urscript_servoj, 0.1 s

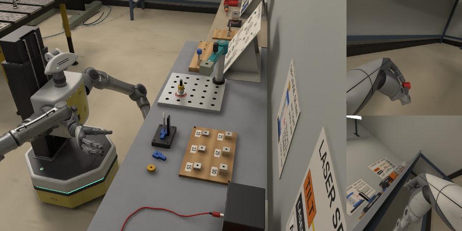R joints -30 107 64 144 -145 90 -9, 493 -405 788, 99 12 -3, 13 -99 8, 104, tips 9 -10 133, 25 112 135, 7 113 135, -11 113 131. L joints 39 45 -84 82 -23 2 132, 563 74 141, -19 -61 -77, -95 32 -2, 4, tips 17 -37 122, 18 -66 123, 7 -48 68, -11 -46 60. Torso joints 172. Base. Camera 987 -1266 1621, -19 78 -60, 97 24 0
servoj([-0.5278, 1.8678, 1.1107, 2.5052, -2.5232, 1.5653, -0.1554]) # right
rq_move(0) # right
set_thumb([0.009, -0.010, 0.133]) # right
set_index([0.025, 0.112, 0.135]) # right
set_middle([0.007, 0.113, 0.135]) # right
set_ring([-0.011, 0.113, 0.131]) # right
servoj([0.6840, 0.7910, -1.4681, 1.4389, -0.4066, 0.0359, 2.2957]) # left
rq_move(245) # left
set_thumb([0.017, -0.037, 0.122]) # left
set_index([0.018, -0.066, 0.123]) # left
set_middle([0.007, -0.048, 0.068]) # left
set_ring([-0.011, -0.046, 0.060]) # left
set_torso([0.172])
set_base([0.000, 0.000, 0.0000])

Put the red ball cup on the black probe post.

servoj([-0.5276, 1.8661, 1.1113, 2.5051, -2.5219, 1.5640, -0.1578]) # right
servoj([0.9802, 0.8727, -1.7817, 1.6767, -0.3536, -0.2213, 2.4029]) # left
rq_move(254) # left
set_thumb([0.017, -0.046, 0.119]) # left
set_index([0.019, -0.058, 0.120]) # left
set_base([0.000, 0.000, 0.0004])
